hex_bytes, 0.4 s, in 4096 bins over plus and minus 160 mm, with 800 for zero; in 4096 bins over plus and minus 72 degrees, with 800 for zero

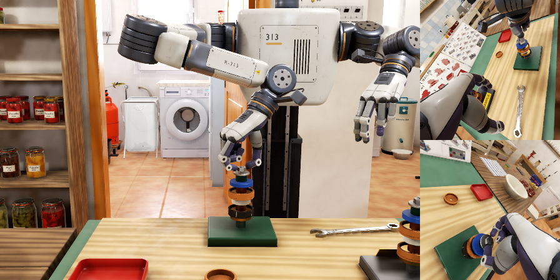R 69 261 940, 0 100 0, -89 0 -46, 12, tips 18 28 107, 17 66 108, 6 43 74, -10 40 66, -22 39 60. L 362 177 958, 0 100 0, 69 0 72, 77, tips 15 -1 124, 24 -92 125, 6 -93 125, -10 -40 66, -22 -39 60. Base. Camera 423, 0 20 98, 100 0 0

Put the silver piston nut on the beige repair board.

8078087FA800800800F4A80183F7FD80D7C380180080080080080080080080080080080080080080080032B800800800800800800800800800800800800800800800800800800
